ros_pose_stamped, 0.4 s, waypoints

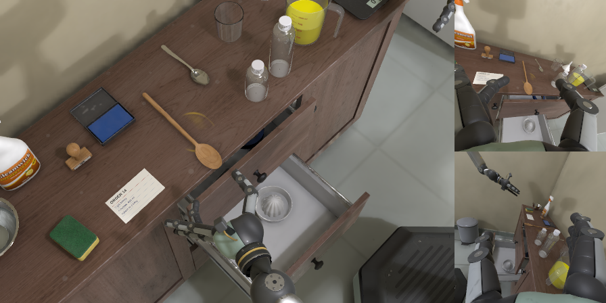R 538 -137 1100, 17 98 -7, 91 -13 39, 126, tips 0 -75 145, 23 74 147, 0 74 147, -23 74 147. L 536 489 1040, 93 -29 -23, -21 -93 30, 79, tips 0 54 145, 23 -103 129, 0 -43 145, -23 -103 129. Camera 219 738 2017, 33 -30 -89, -69 -72 -2
right_pose: {position: {x: 0.5384, y: -0.1366, z: 1.1000}, orientation: {x: -0.456, y: -0.572, z: -0.599, w: 0.325}}
right_gripper: {position: 0.1261}
right_thumb: {thumb_x: 0.0000, thumb_y: -0.0753, thumb_z: 0.1451}
right_index: {index_x: 0.0230, index_y: 0.0736, index_z: 0.1467}
right_middle: {middle_x: 0.0000, middle_y: 0.0736, middle_z: 0.1467}
right_ring: {ring_x: -0.0230, ring_y: 0.0736, ring_z: 0.1467}
left_pose: {position: {x: 0.5362, y: 0.4890, z: 1.0395}, orientation: {x: 0.784, y: 0.006, z: 0.591, w: 0.190}}
left_gripper: {position: 0.0793}
left_thumb: {thumb_x: 0.0000, thumb_y: 0.0540, thumb_z: 0.1453}
left_index: {index_x: 0.0230, index_y: -0.1027, index_z: 0.1291}
left_middle: {middle_x: 0.0000, middle_y: -0.0430, middle_z: 0.1446}
left_ring: {ring_x: -0.0230, ring_y: -0.1027, ring_z: 0.1291}

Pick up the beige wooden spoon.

right_pose: {position: {x: 0.5384, y: -0.1367, z: 1.0999}, orientation: {x: -0.455, y: -0.573, z: -0.599, w: 0.325}}
left_pose: {position: {x: 0.5822, y: 0.4854, z: 0.9838}, orientation: {x: 0.789, y: 0.164, z: 0.565, w: 0.176}}
left_gripper: {position: 0.0510}
left_thumb: {thumb_x: 0.0000, thumb_y: 0.0408, thumb_z: 0.1378}
left_index: {index_x: 0.0230, index_y: -0.1022, index_z: 0.1286}
left_middle: {middle_x: 0.0000, middle_y: -0.0255, middle_z: 0.1303}
left_ring: {ring_x: -0.0230, ring_y: -0.1022, ring_z: 0.1286}
